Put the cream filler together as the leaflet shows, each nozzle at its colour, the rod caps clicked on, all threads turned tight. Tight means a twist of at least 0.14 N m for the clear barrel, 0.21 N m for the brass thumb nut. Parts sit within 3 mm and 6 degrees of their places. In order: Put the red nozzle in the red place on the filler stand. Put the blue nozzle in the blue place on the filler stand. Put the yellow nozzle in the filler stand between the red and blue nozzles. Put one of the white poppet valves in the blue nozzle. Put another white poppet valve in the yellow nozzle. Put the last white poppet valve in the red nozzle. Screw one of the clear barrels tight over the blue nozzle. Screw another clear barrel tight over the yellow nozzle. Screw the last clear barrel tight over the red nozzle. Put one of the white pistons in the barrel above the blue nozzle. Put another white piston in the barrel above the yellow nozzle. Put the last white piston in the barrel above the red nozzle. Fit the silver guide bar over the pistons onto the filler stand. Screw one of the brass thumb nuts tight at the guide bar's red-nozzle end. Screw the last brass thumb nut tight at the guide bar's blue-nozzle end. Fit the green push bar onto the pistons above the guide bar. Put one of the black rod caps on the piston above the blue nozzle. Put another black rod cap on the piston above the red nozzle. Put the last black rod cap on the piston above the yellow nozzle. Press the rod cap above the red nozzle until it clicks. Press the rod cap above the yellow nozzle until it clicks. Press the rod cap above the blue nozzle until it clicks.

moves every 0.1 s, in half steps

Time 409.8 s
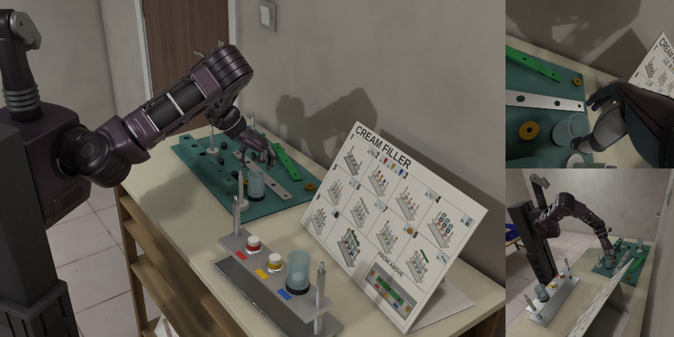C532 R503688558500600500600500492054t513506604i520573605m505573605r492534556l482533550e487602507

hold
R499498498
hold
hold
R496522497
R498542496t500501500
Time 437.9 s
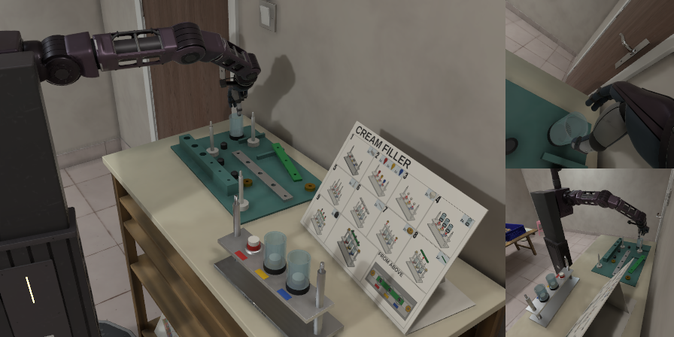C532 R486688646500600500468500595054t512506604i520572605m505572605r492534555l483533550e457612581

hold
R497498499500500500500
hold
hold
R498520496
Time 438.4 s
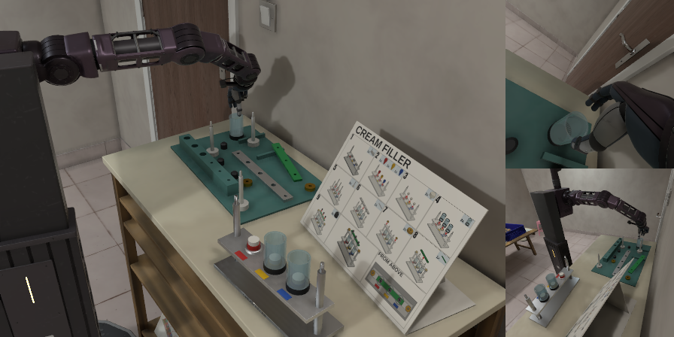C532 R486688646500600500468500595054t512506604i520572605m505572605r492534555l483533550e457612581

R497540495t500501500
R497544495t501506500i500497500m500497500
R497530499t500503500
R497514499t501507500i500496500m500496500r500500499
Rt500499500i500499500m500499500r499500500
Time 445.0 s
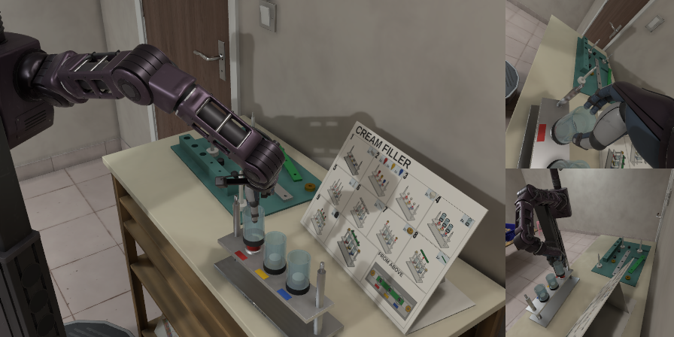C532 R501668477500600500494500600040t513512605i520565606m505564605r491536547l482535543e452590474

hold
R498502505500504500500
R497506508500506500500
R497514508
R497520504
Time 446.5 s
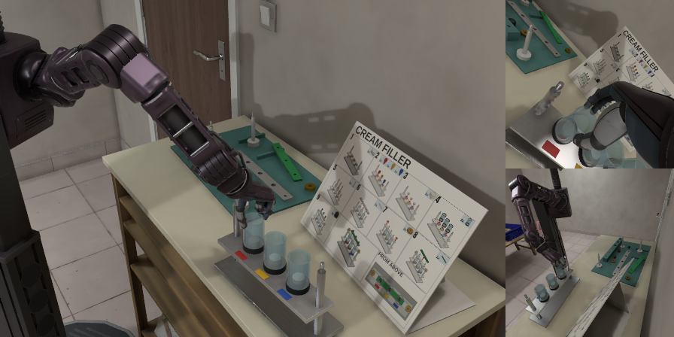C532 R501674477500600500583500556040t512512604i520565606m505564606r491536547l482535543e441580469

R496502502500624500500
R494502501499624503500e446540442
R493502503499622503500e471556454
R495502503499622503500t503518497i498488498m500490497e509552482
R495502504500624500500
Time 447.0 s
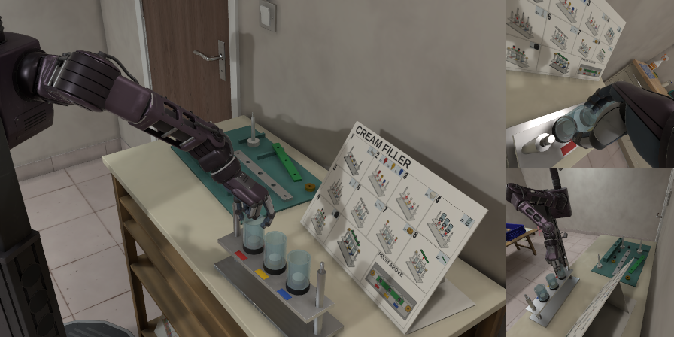C532 R501673477500600500590501457040t513513605i521566606m505565605r491536547l482535543e432587459

R495502504500624500500
R497502504498624501500e578516551
R497500504498624501500e586494574
R498500505498622501500e585488586
R498500505500622500500e576494585
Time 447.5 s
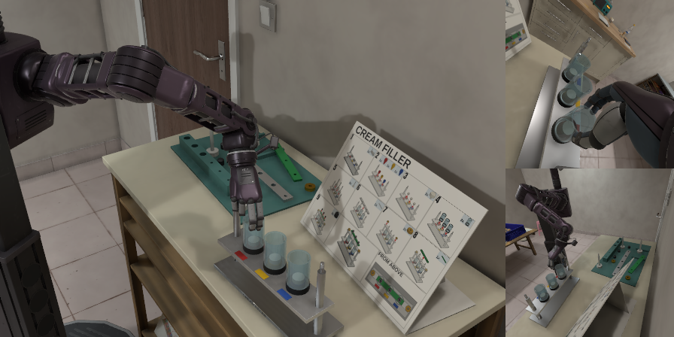C532 R501674477500600500507500400040t514512605i520565606m505564605r491536547l482535543e449589472

R497500504500618500500t499519496i498489498m500492498e564504578
R499500503500612500500e555510573
R499500503500598500500e547510571
R497500504500584500500e539508568
R497500504500572500500e534510566
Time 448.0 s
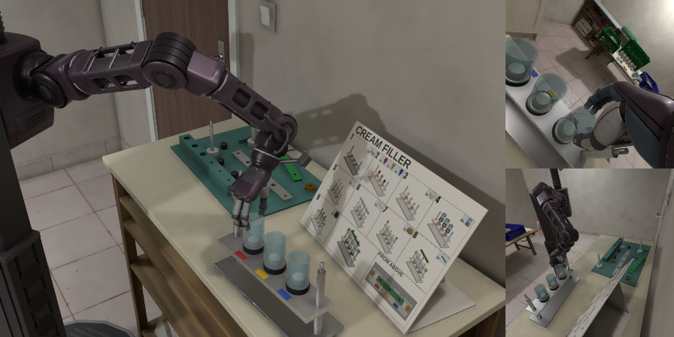C532 R501674477500600500429500430040t512512604i520565605m505564605r491536547l482535543e462590490

R497500504500560500500t502512499i499494499m500495499e530514559
R498500505502534499500t500502500i500499500m500499500
Rt500498500i500502500m500502500
Rt500496500i500503500m500503500
hold
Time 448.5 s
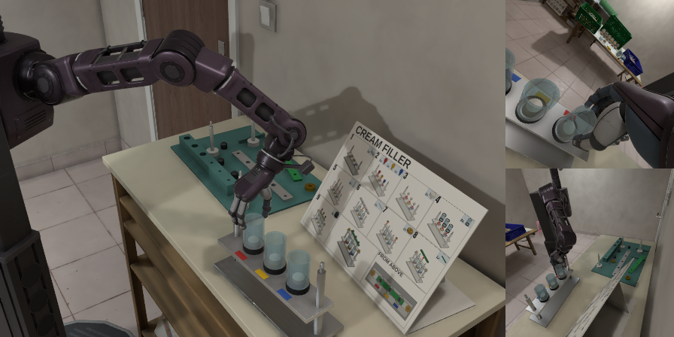C532 R501674477500600501416501446046t512509605i520568605m505567605r491536547l482535543e465591497

Rt500498500
R498502501500482500500e503494516
R497508499498440501500
R498510501497400499500m500501500e493448537
R497506504499380498500t500501500r500500501l500500501
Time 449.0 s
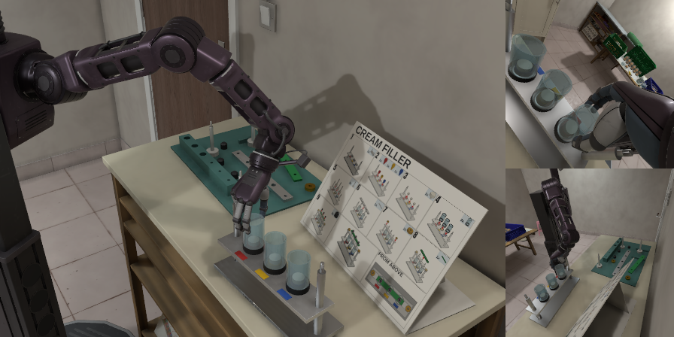C532 R501676477500600500448500414048t512508605i520569605m505568605r491536547l482535543e465586501

R496500502500376500500r500499503l500500502
R498498501500376500500r500499503
R500498500499380498500r500500503l500499502e483458528
R499500503500396500500t501501500r500500503l501498504e485472511
R497500504501408502500r500500503e476480458
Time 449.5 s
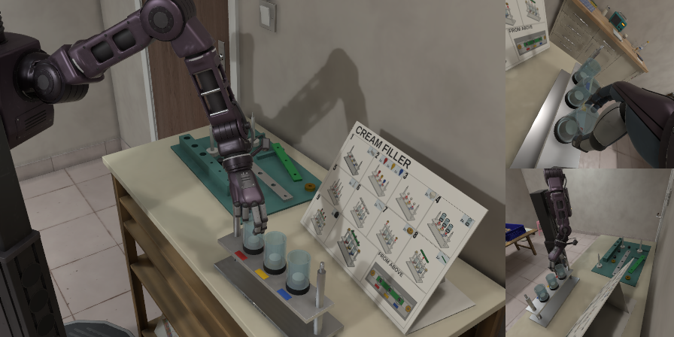C532 R501676477500600500543500410047t512509605i520569605m505569605r491535551l482533547e460573508

R496500502501412502500l501499503
R498500501500404500500t500501500r500500502
R498498501499394498500l500500501
R499498503501386497500l500500501
R499498503501378497500r500499501
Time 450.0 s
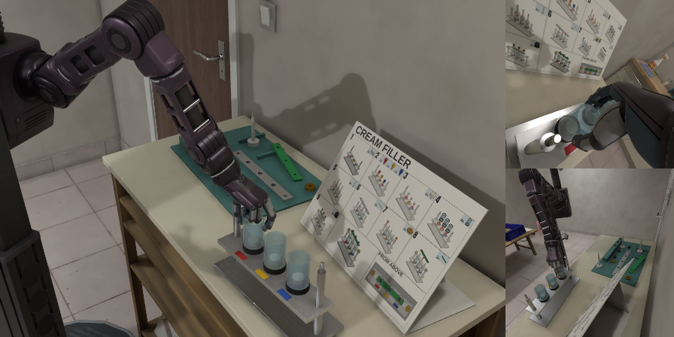C532 R501676478500600501597501475047t513510605i520569605m505569605r491535554l482533549e448572482

R499500503500376500500
R498500501497376499500
R498500501499378498500r500499501
R499500503500386500500t500505500i500495500
R497500504500426500500i500499500r500500501
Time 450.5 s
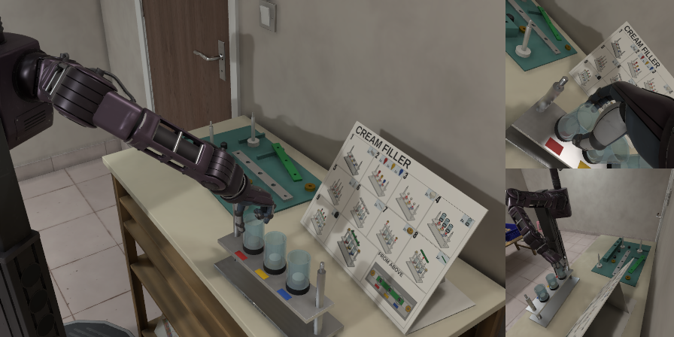C532 R501676477500600500573500568044t513512605i520568605m505569605r492533555l482533550e430593456

R498500505500468500500t500505500
R496498506500492500500t500501500
Rt500507499i499495499m500496499r500500499
Rt501514497i499491499m500492498r500500497l500500498
Rt502518496i499490499m500490498l501500498
hold
Rt501518497i499490499r500500498l501501498
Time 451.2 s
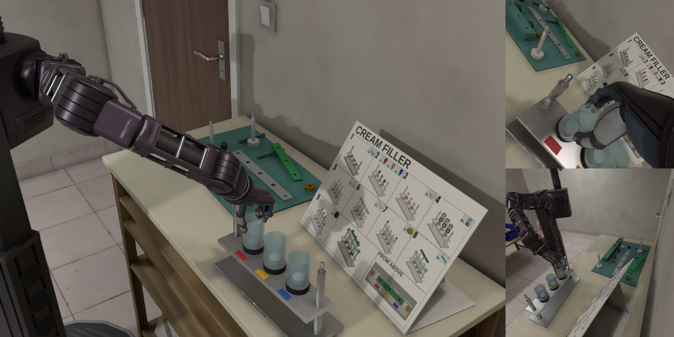C532 R501676477500600500568500573040t512514604i520567605m505568605r492534552l483533547e430597455

Rr500500498
R500498504r500500498l500500498
hold
Rr500500498l500500498
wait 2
R500498504500548500500r500501498l500501499
R500498504500594500500
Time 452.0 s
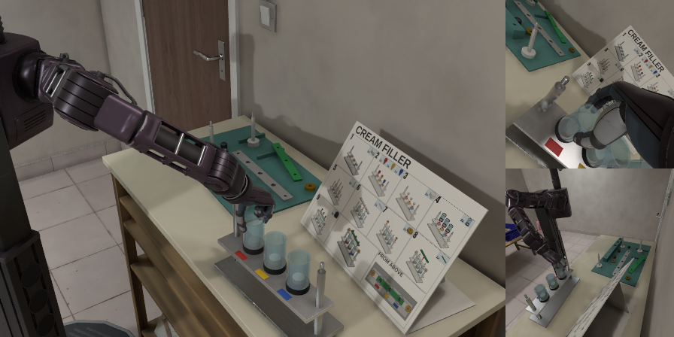C532 R501676477499600500581500559040t512514605i520566605m505567605r492534549l482534544e430594456

R500496504500622500500
R501496506500622500500
R502496504499624498500
R501496502499624498500t504519496i499492499r500501499l500501499
R500496500497620499500
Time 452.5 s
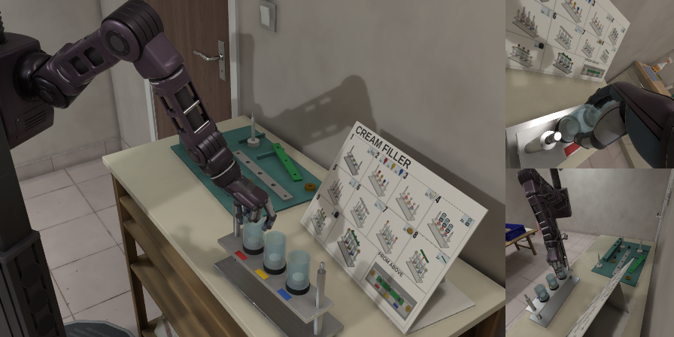C532 R501676478500600501591501459041t512513605i520566605m505567605r492535548l482535543e447573481

R498496501497612499500e574490644
R499496503499600498500
R499496503499588498500e545512612
R501496502500580500500e531518569
R500496500499586498500
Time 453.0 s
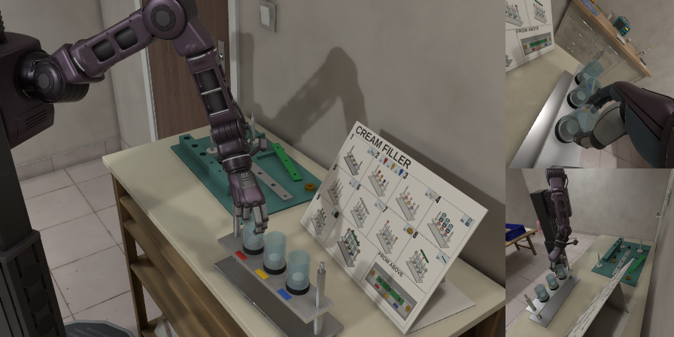C532 R501676478500600500534500406040t512514605i520566605m505567605r492535547l482535543e461573510

R498498501502604499500
R498498501502618499500
R496498502503624501500
R496498502503624501500
R497498504503624501500
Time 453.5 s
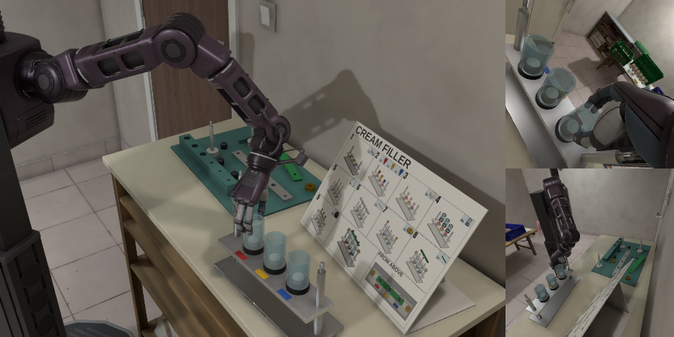C532 R501677477500600500439500421040t513514605i520567605m505567605r492535547l482535543e465584503

R495498504502598499500t500510498i500495499m500496499
R495498504500554500500t499500500i500499500m500499500
Rt499497500i500502500m500502500
Rt499497500i499503500m500503500
hold
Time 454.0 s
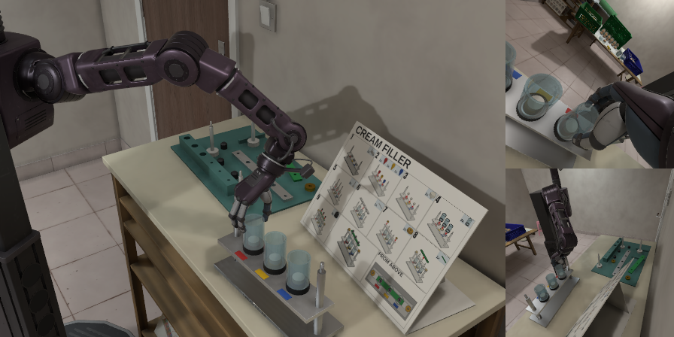C532 R501676478500600500416500446046t513511605i520570605m505570605r492535547l482535543e467592500

Rm500499500
R497500499500474500500
R497500499500430500500t500498500i500499500r500500501l500499501
R498496501500394500500t500499500r500498503
R499496503500378500500r500499505l500498504e481432534
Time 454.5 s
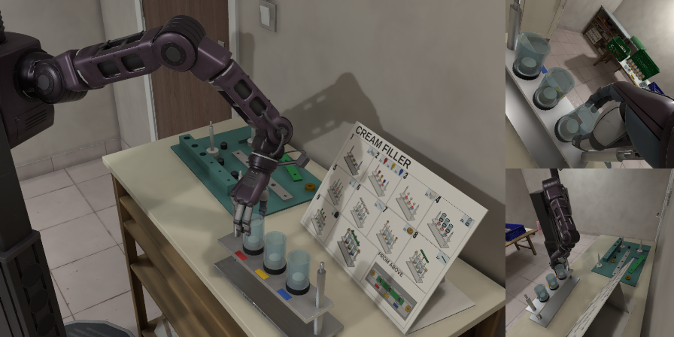C532 R501676478500600500452500412047t512510605i520570605m505569605r492534549l482534544e465585502

R498496501499376498500i500499500l500500503
R500498500497378499500r500500503l500500503
R501498502499388498500l500500502
R497498504500410500500r500500502l501499503
R495498503501426502500r500500502e489484490
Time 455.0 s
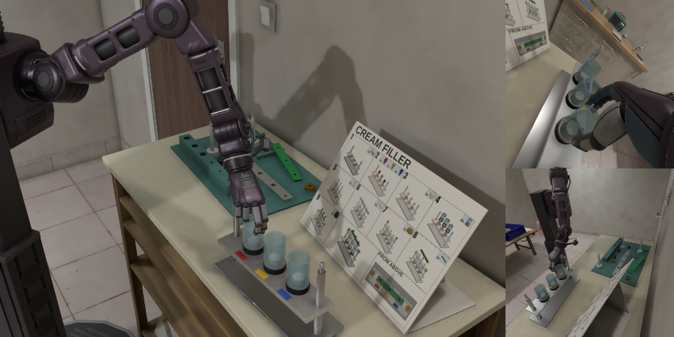C532 R501676477500600500541500409047t513509605i520569605m505568605r492534553l482533548e462574513

R495500503501432502500e476486427
R498500501500422500500r500500501l500500501
R500500500500408500500
R501500502500396500500
R500500504500386500500
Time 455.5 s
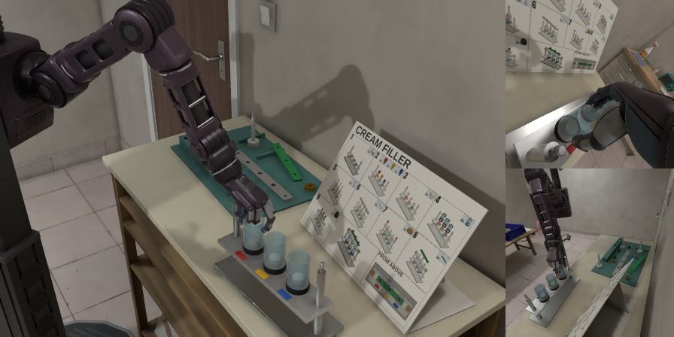C532 R501676478499600500592501461047t513509605i520569605m505568605r492534555l482533550e452571489

R500498504501380497500
R499498503501378497500r500500501
R496500500499380498500
R497502499498380501500
R498502501500396500500t500505500i500495500m500495500
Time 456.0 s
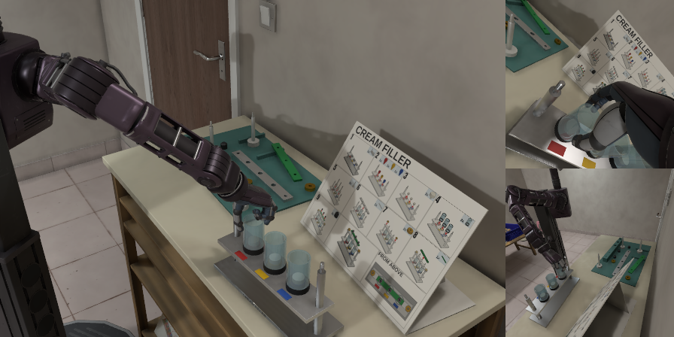C532 R501676477500600500581501559047t513510605i520569605m505569605r492534556l482533550e431590458

R498500505500436500500m501500500
Rt500505500i500499500
Rt500502500i500499500m500499500
Rt501509499i500496500m500494499r500500499l500500499
Rt502516497i499491499m499491498r500500497l500500498
Rt503518497i499490499m500490498l501500498
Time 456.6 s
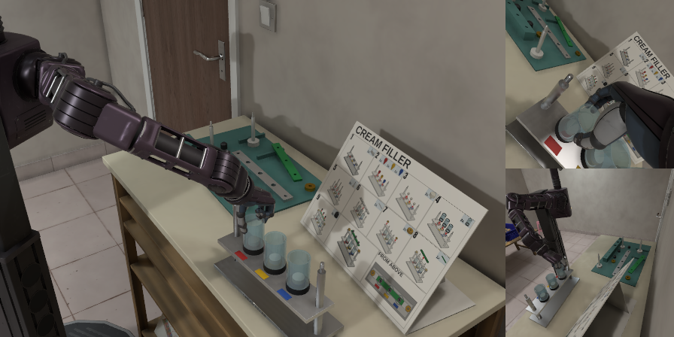C532 R501676477500600500568500573042t512513605i520568605m505567605r492534555l482533549e430598454

R497498504500502500500t503519497i499490499m500490498l501500498
R499498503500538500500i499490499m500490498r500500498l501501498
R500498504500584500500r500500498l500500498
R500496504500612500500t503519496r500500498l500500498
R501496506500618500500
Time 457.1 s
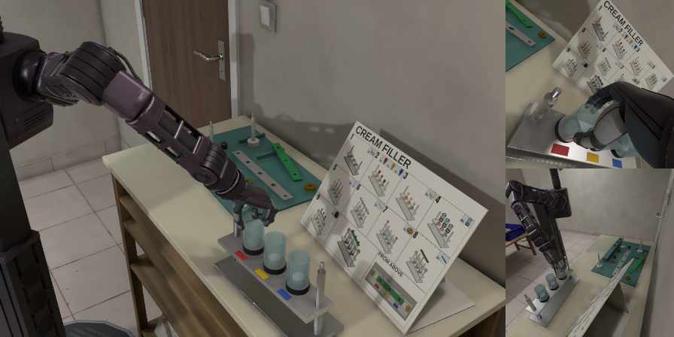C532 R501677478499600500596501527040t512513605i520567606m505566605r492534551l482533546e434585461

R501496506500620500500r500500498l500500498
R500496504499624498500
R499496503497620499500
R499496503497614499500r499501498l500501499
R499496503499602498500e559502627
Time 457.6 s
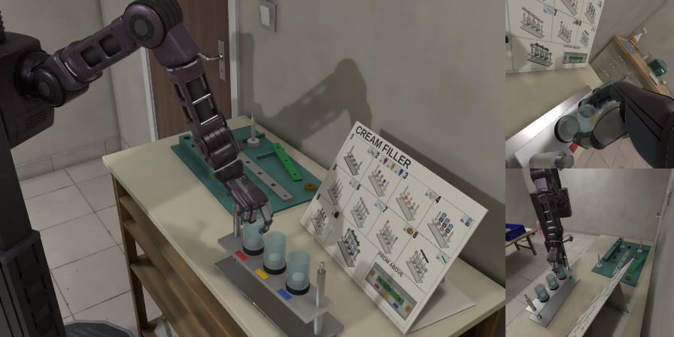C532 R501677477499600500574500433040t512513605i520566606m505566605r492534548l482534544e455571494

R497496504499586498500
R499496503500574500500
R499496503502568499500
R501496502501582497500
R498498501501604497500
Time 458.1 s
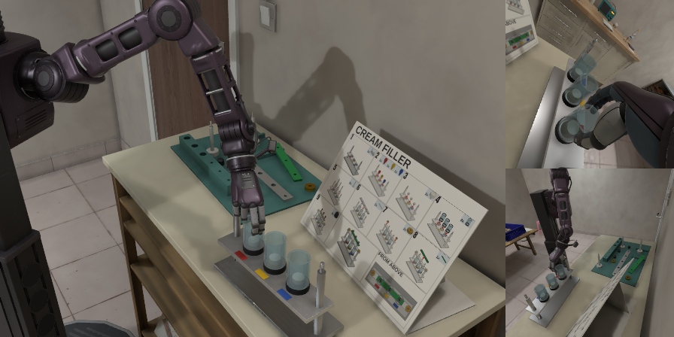C532 R501677477501600499514499401040t511513604i520566606m505566606r491535548l482534543e462575513

R496498502503620501500
R497498504503624501500
R497498504503624501500
R497498504502622499500t503517497i499491499m500492498r500501499
R496498506501590502500t501508499i500496499m500496499
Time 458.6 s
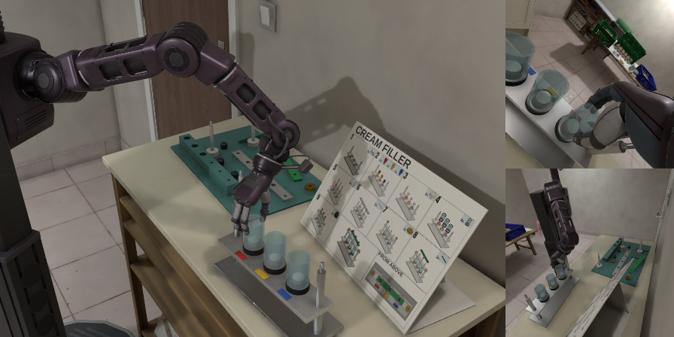C532 R501677477501600500428500431040t513513605i520567606m505566605r491535548l482534543e466589503

R498498505501544502500t499499500i500501500m500501500r500499500
Rt499497500i500502500m500502500r500499500
Rt499497500i499502500m500503500
hold
Rm500501500
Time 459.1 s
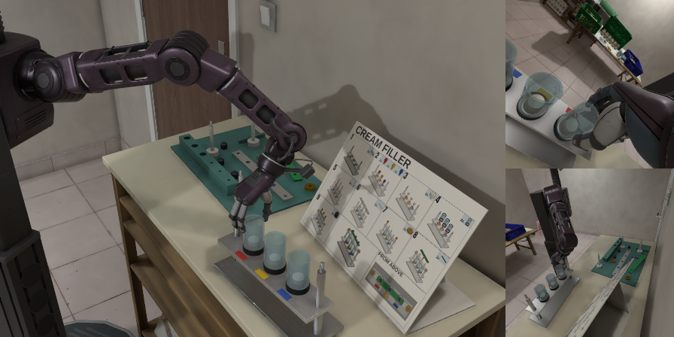C532 R501677478500600500416500446047t512510605i519570605m506570606r491534548l482534543e467593501

R497500499499466498500
R497498499499422498500m500499500e491450527
R496496502499388498500
R496496502498378501500t500499500i500499500r500500501l500500501
R498498501498378501500i501499500r500500503
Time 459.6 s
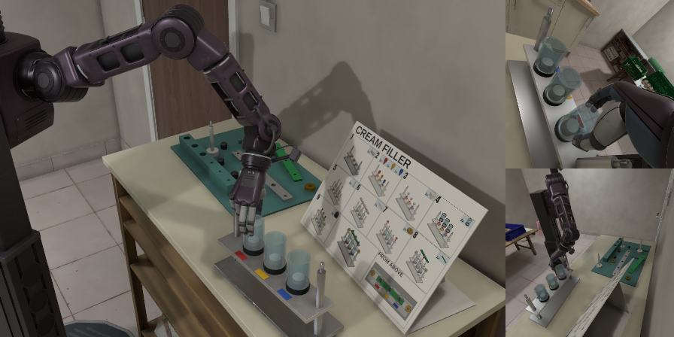C532 R501677478500600500476500403047t512510605i519570605m506569606r491534548l482534544e464581507

R502498499497378499500
R501498502500394500500r500500503l500500501
R495498504501418502500r500500504l501498503
R495498503501438502500t500501500e490486483
R495500503501444502500r500499502l501499503e476482418
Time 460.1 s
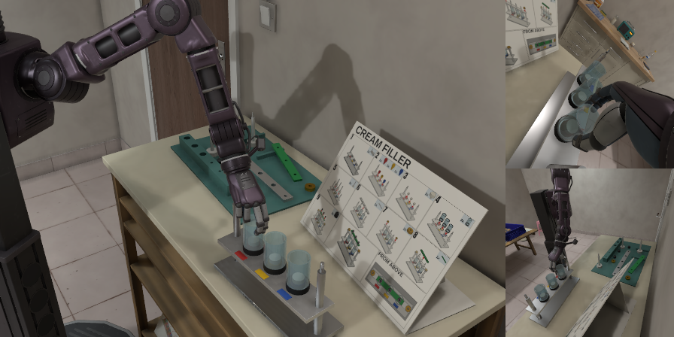C532 R501676478499600500549500413047t512509605i520569605m505569606r492534553l482532547e462574515

R500500500502436499500r500500502
R499500498502418499500i500499500
R498500501499402498500r500500501l500500501
R500500504499388498500l500500501
R500500504499380498500l500500501
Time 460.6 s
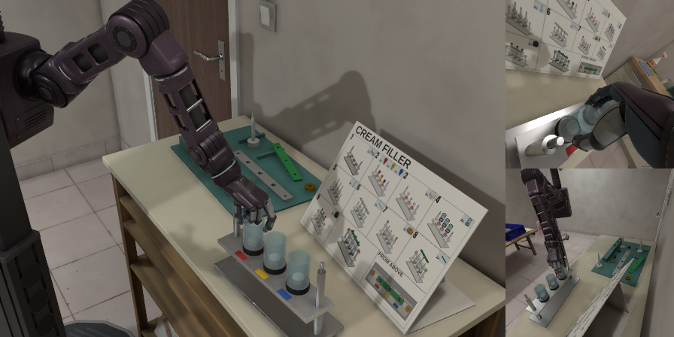C532 R501677478500600500596500473046t512510605i520569605m506569606r492534555l482533549e450572485

R499498503500378500500l500500501
R496500502500380500500
R496500502500382500500
R498500501500384500500t500505500i500495500m500495500
R499500503500418500500
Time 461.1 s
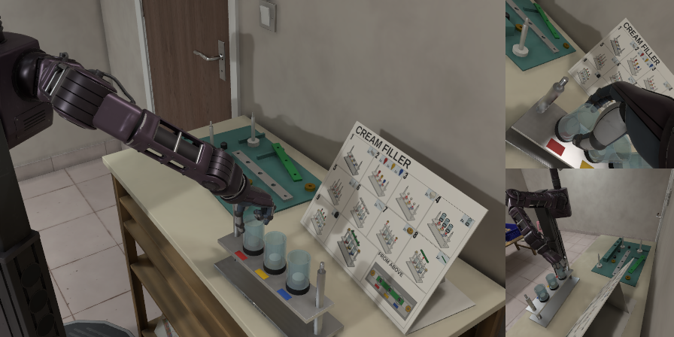C532 R501677477500600500575500567044t512512605i520568606m505568606r492534555l482533550e430594456

R498500505500460500500i499500500m500499500
R496498506500490500500i500499500m500498500
Rt501510499i499496500m500495499r500500499l500500499
Rt502517497i500491499m500491498r500500497l501500498
Rt502518496i499490498m500490497
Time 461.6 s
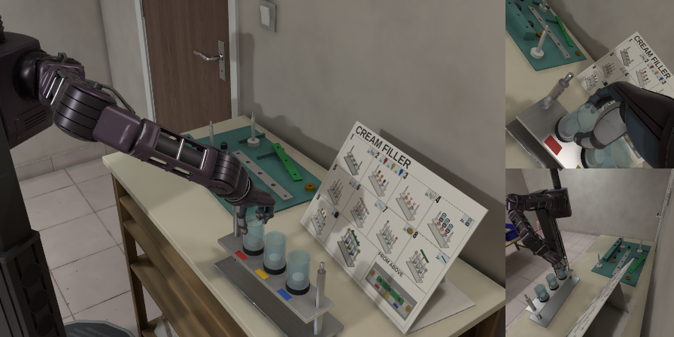C532 R501677477500600500568500573041t512514605i520567606m505567606r492534553l482533548e430599454

Rt502518496i499489498m500489497l501500498
R498498505500520500500m500489497r500500498l500500498
R498498505500564500500r500500498
R498496505500600500500t503519496i499491499m500490498r500500498l500500498
R499496507502616499500
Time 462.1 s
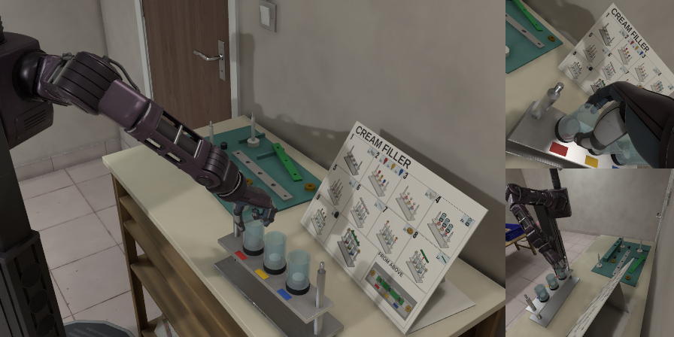C532 R501677477499600500593501536040t511514604i520566605m505566605r492534551l482533546e432588459

R501496506500614500500r500500498l500501498e581408610
R500496504499606498500
R499498503497600499500
R499498503499596498500r500501499l500501499e561478595
R499496503500594500500
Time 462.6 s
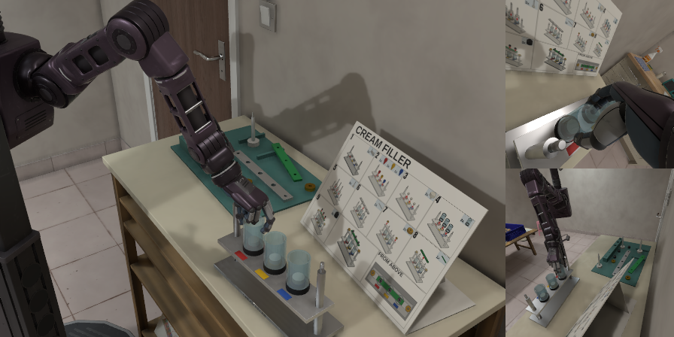C532 R501677477500600500587500451040t512513604i520566605m505566605r492534549l482534544e450573484

R499496503500592500500
R499496503500592500500e545504585
R499496503499592498500r500501499l500501499
R499496503500592500500
R496496502500594500500t507519497
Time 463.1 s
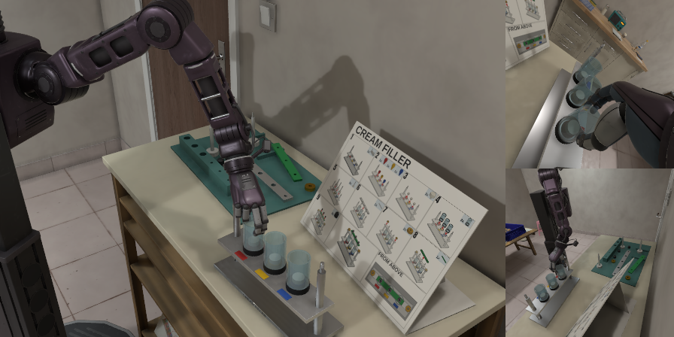C532 R501677477500600500527500404040t507514604i521565605m506566606r492535547l482535543e459574502

R495496503502590499500
R496498502500474500500t512519497r499501499e497494499
Rt515519497
hold
R505500502
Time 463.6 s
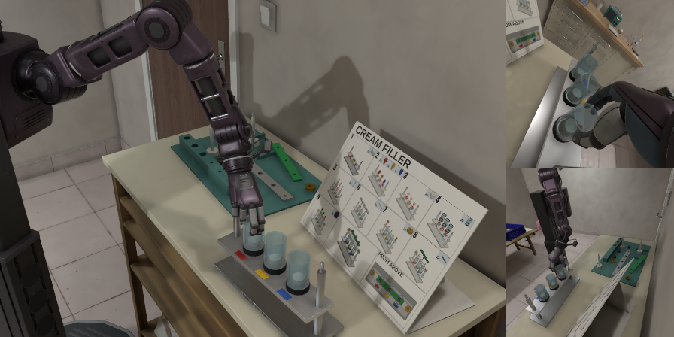C532 R500677477500600499530499405040t513513605i520566605m505564605r491536547l482535542e460575502

Rt505520496i498490499m500492498
R506498504t503512498i499494499m500496499
R507498505t501502500i500499500m500499500
R509492505502482499500t501498500i501502500m500502500
R509480505502442499500t502497500i501504500m500504500e477476480
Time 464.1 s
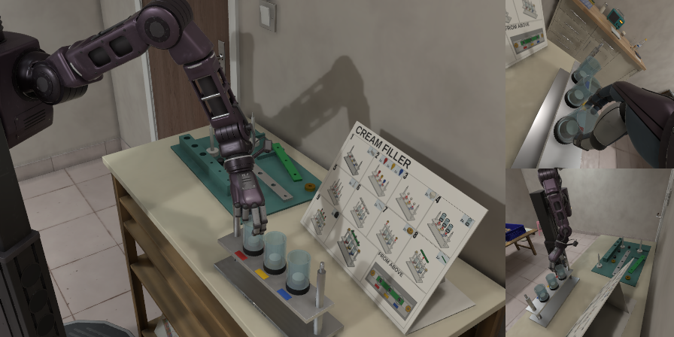C532 R502676477500600500538500407044t512510605i520567605m504566606r491536547l482535542e460574502

R504470505502404499500t502497500i500505500m500505500e453464443
R495464503502384499500i500502500e434468408
R492464502502378499500t500499500e420482390
R494464501500376500500m501501500r500499503l500499503e413498382
R496466502500376500500l500499502
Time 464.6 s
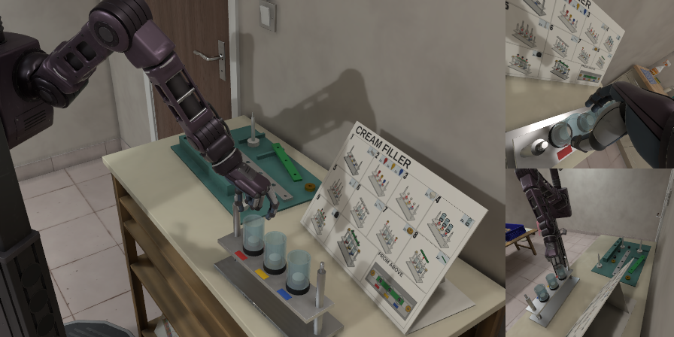C532 R502668478500600501598500480050t513508605i520570605m505570606r491535548l481535544e443568481

R498466501500378500500r500498506l501498505
R498466501498376501500t499501500l500499502
R498464501497378499500r500500503l501498503
R497468504500392500500r500500502l501499502
R497480504500434500500l501499502
